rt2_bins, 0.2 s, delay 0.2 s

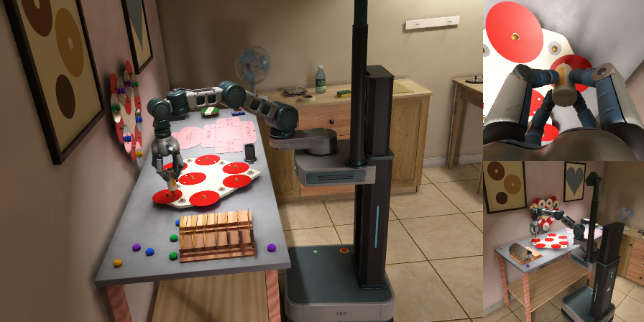R 661 279 127, 0 0 -100, 95 -31 0, 29, tips 0 -23 158, 25 0 157, 0 26 157, -24 0 157. Base. Camera 240 1659 793, 9 -91 -41, -99 -6 -9

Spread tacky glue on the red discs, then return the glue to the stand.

0 104 133 134 128 128 131 231 128 128 128 128 128 128 128 128 128 128 128 128 128 128 128
